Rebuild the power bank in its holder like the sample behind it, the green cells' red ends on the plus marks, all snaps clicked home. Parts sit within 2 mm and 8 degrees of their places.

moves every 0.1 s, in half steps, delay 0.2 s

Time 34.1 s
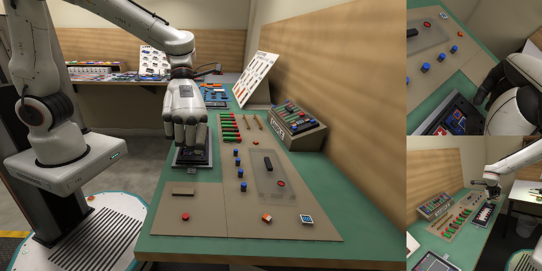C528 R495572362498600501525501403010t524544655i525589657m509562606r486557594l470555585e390466394

R539502447499436496500
R536502452499444496500
R532502455500450497500
R529500460502458496500
R526502465502464496500
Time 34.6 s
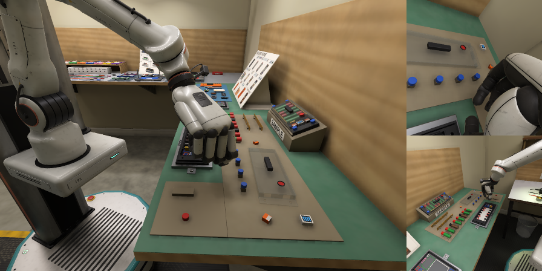C528 R506572348497600501576503435010t524544655i525589657m509562606r486557594l470555585e389466389

R523502468500466497500
R523502468500466497500
R523502468500466497500
R523504468500466497500
R523504468503466497500
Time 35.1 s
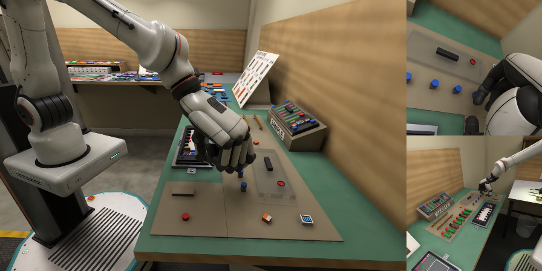C528 R513572340498600500593502465010t524544655i525589657m509562606r486557594l470555585e394468384

R524504467503464497500
R527504464502460499500
R530504462502454499500
R534504456503450497500
R539504449503442497500
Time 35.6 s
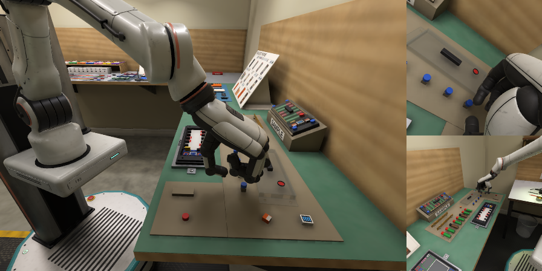C528 R519572332498600500600502496010t524544655i525589657m509562606r486557594l470555585e402471377

R539504447502440499500
R537506451503444500500
R534506456503448500500
R529508460503456500500
R527510464502462499500
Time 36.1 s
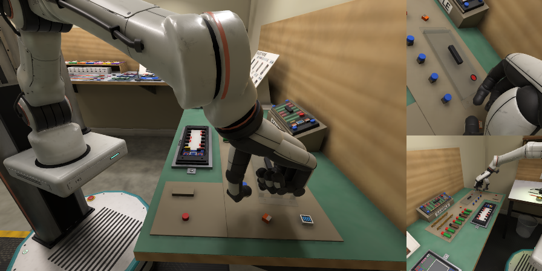C528 R529572319499600500586501551010t524544655i525589657m509562606r486557594l470555585e422491356

R521524472501470502500
R513530481501480502500
R507524489501490502500
hold
hold
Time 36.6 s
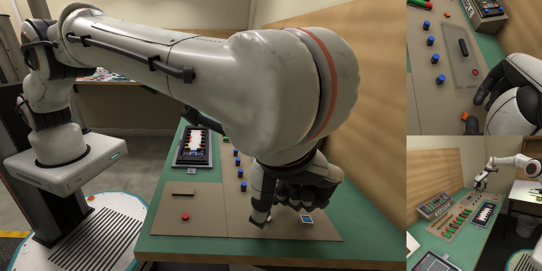C528 R534576313499600501570500571010t524544655i525589657m509562606r486557594l470555585e433509347

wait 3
R503504497
hold
hold
R502504496
hold
